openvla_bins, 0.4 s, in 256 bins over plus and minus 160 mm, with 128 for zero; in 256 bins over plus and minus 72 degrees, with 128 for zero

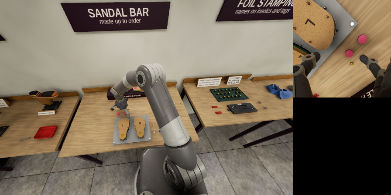R -216 135 932, -1 66 75, -70 -54 47, 104, tips 0 -70 176, 30 124 157, 0 57 178, -30 125 157. Base. Camera 1701, 0 -65 -76

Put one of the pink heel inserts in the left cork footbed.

125 119 157 129 117 114 121 128 137 128 128 128 128 128 116 118 128 128 128 128 128 128
